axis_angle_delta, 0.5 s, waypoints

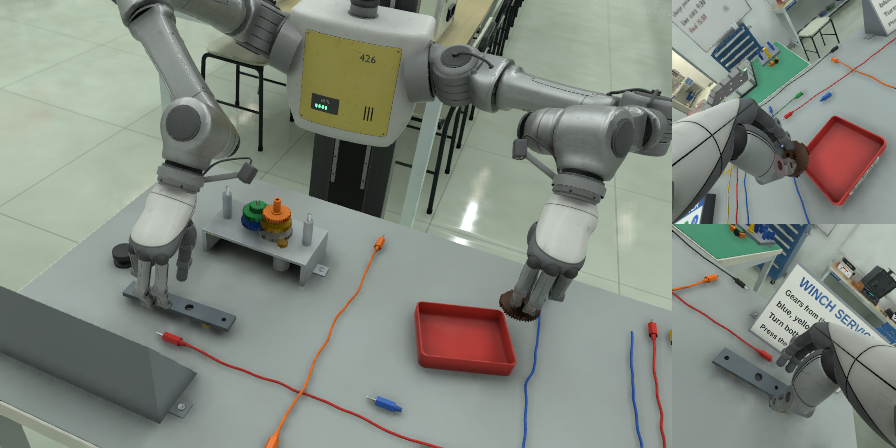R 769 -87 53, 0 0 -100, 100 -8 0, 42, tips 14 22 134, 26 79 135, 7 79 135, -10 43 71. L 673 403 128, 0 0 -100, -100 10 0, 9, tips 16 -37 134, 26 -63 136, 7 -61 135, -11 -46 63. Camera 1286 244 648, -78 -15 -61, -27 96 11

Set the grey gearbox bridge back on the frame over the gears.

right position: 0.0 0.0 -2.8; rotation: 0.19 -0.04 0.98 1.5; gripper: 4.2; thumb: 0.0 0.0 0.0; middle: 0.0 0.0 0.0; ring: 0.0 0.0 -0.1
left position: 0.0 0.0 0.0; gripper: 0.0; thumb: 0.2 -0.7 -0.2; index: -0.1 0.5 -0.2; middle: 0.0 0.3 -0.1; ring: 0.0 0.0 0.0
